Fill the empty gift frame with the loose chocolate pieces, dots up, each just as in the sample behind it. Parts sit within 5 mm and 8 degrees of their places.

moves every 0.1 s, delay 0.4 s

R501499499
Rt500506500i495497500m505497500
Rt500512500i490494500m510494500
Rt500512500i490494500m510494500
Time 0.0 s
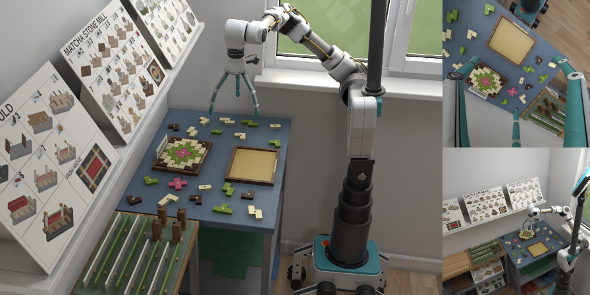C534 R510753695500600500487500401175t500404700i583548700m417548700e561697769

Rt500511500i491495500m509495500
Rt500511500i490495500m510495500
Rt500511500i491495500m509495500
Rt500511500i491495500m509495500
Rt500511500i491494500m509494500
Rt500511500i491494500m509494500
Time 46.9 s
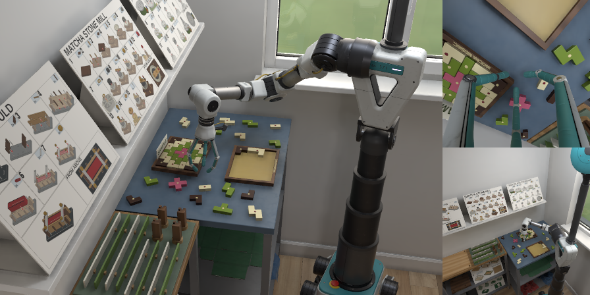C534 R475821692491600497490496401039t500474699i522513699m478513699e552764754

R429497453499506505500e453485437
R438497459498505504500e462486441
R448497466498504504500e470486448
R458497472499503503500e473481459
R463498474499503503500e475478463
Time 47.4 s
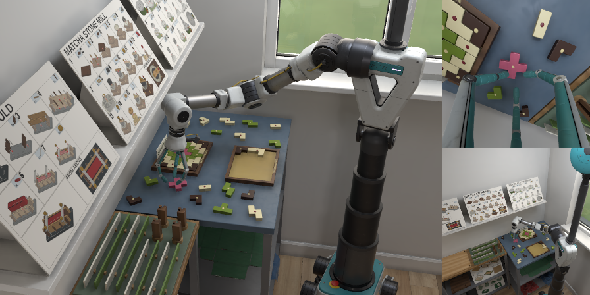C534 R450821676488599497483495402039t500474699i522513699m478513699e529761734

R460499472499503503500e473473458
R457500470499504503500e472467451
R461503474499503503500e475467452
R469505481499503503500
R482507490
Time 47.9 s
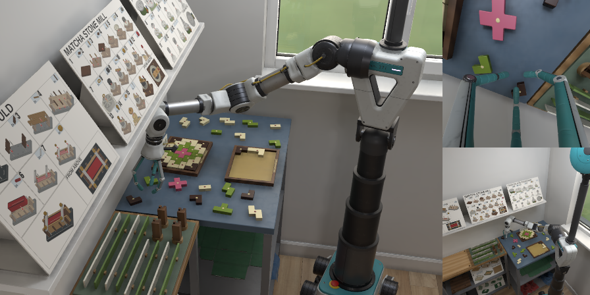C534 R427821662484599496477493403039t500474699i522513699m478513699e516754715

R493506495
hold
hold
hold
R502498501
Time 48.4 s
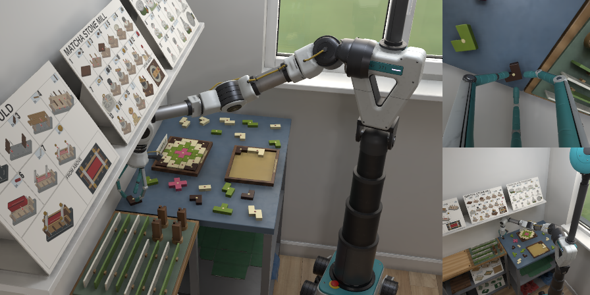C534 R414824653482598496474491404039t500474699i522513699m478513699e508744700

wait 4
R503497502
R504497503
R504496503
R504497503
hold
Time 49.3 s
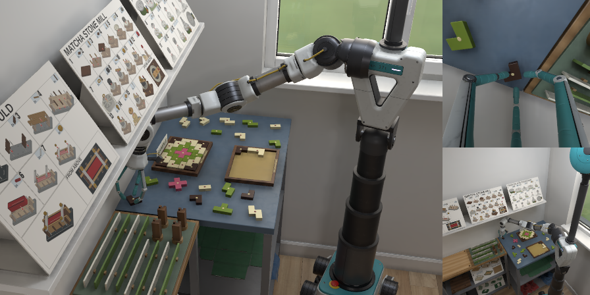C534 R413825653481598496474491404039t500474699i522513699m478513699e507744699

hold
hold
R502502501
R502507501
R503510500
R503510500
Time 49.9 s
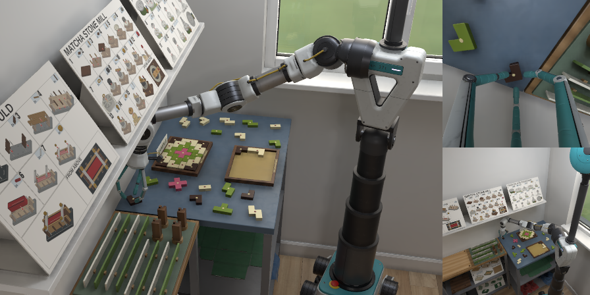C534 R414825654481598496474491404039t500474699i522513699m478513699e508745700

R503506501
hold
hold
R502499501
hold
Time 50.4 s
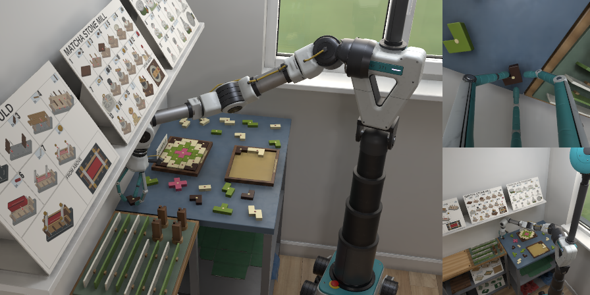C534 R414828653481598496474491404039t500474699i522513699m478513699e508745699

hold
R504498501t500502500i498499500m502499500
R506498502501500499500i497498499m503498499
R509498503501500497500t500503500i496497499m505497499
R512498504501500496500t500499500i501500500m501500500
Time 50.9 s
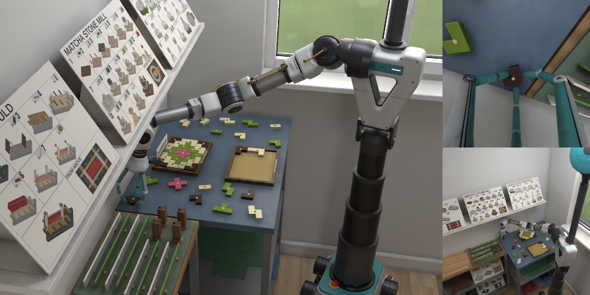C534 R414829654481598496474491404039t500474699i522513699m478513699e508745698

R516498504501500494500t500503500i497498500m503498500
R521498505502500492500t500501500i500500501m500500501
R523498506502500491500t500503499i497498499m503498499
R524498506502500490500t500503499i497498499m504498499
R522497506502500491500
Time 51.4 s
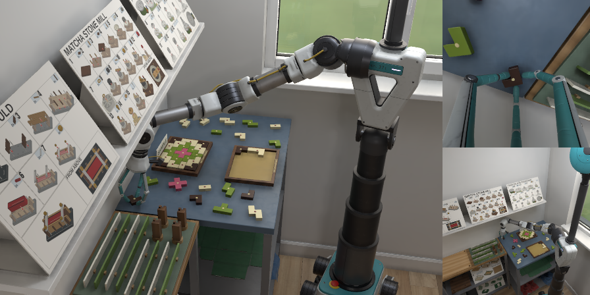C534 R415829654483599496474492404032t500477699i519511698m481511699e508745698

R519497505502500492500
R515496504502500494500t500502500
R511497503
R508497502
R505497501500500499500i498499500m501498500
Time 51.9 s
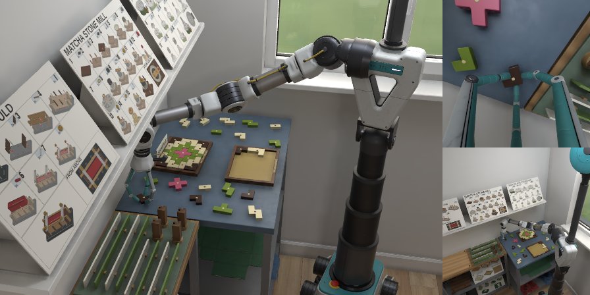C534 R424829656495600499473498404027t500479699i517510698m483510699e508745699

Rt500501500i499500500
Rm500499500
Rt500501500
Rt500501500i501500500
Ri499499500m502498500
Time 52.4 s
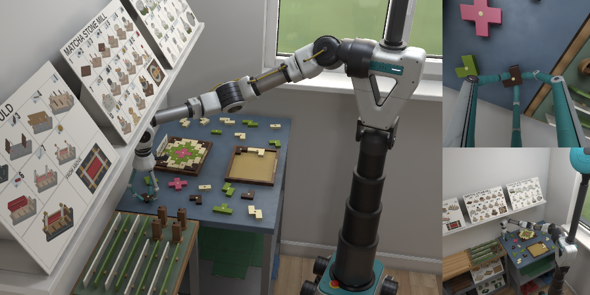C534 R427829657500600500473500404027t500479699i517510699m483510699e508745699

Rt500502499i498499499m503498499
R502496501t500503499i497498499m503497499
R503488501
R504478502
R508473505500497500500m503498499
